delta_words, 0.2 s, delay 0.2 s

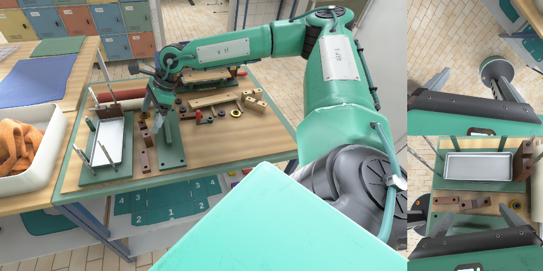R -174 437 479, -45 87 -21, -43 0 90, 105. L -596 233 -112, 0 100 0, 72 0 69, 110. Base. Head -44 47. Camera 533, 0 73 68, 100 0 0

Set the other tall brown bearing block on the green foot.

R left 13 down 25 near 7 tipaway 0 L right 0
